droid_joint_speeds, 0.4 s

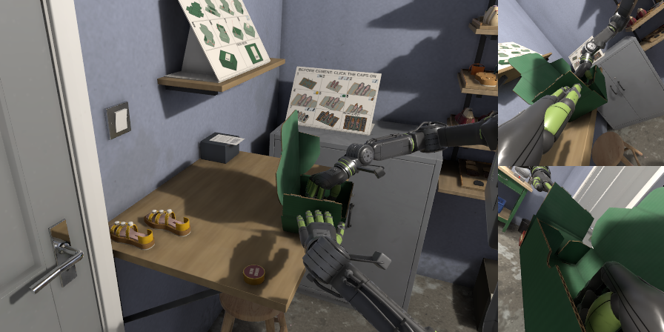R joints 57 43 -71 101 78 -28 -14, 510 -20 932, 19 38 -91, 45 79 42, 0, tips 21 44 80, 17 50 125, 6 44 74, -10 41 66, -22 39 60. L joints 9 48 0 110 102 -70 -52, 419 229 966, 16 -43 -89, -33 83 -46, 29, tips 55 -104 74, 26 -144 96, 5 -152 104, -17 -145 97, -40 -123 85. Torso joints 446. Base. Camera 238 960 1515, 41 -81 -41, -89 -46 1

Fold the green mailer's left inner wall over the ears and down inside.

[0.00, 0.00, 0.00, 0.01, -0.01, 0.00, 0.01, 1.00, 0.000, 0.000, 0.000, 0.000, 0.000, 0.000, 0.000, 0.000, 0.000, 0.000, 0.000, 0.000, 0.000, 0.000, 0.000, 0.84, -0.27, -0.61, -0.43, -0.05, -0.40, -0.06, 0.69, 0.000, 0.000, 0.000, 0.000, 0.000, 0.000, -0.002, -0.004, -0.006, 0.000, 0.000, 0.000, 0.000, 0.000, 0.000, 0.000, 0.000, 0.000, 0.000]
